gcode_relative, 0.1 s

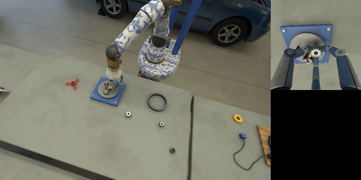R 467 -185 77, -1 -1 -100, 52 86 -1, 30, tips 0 -22 146, 20 12 146, -20 12 146. Base. Camera 937 18 774, -56 -8 -82, -29 95 11

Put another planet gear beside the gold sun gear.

G91 G1 X0.0 Y0.0 Z-2.4 A0.0 B0.0 C0.0 S15.2
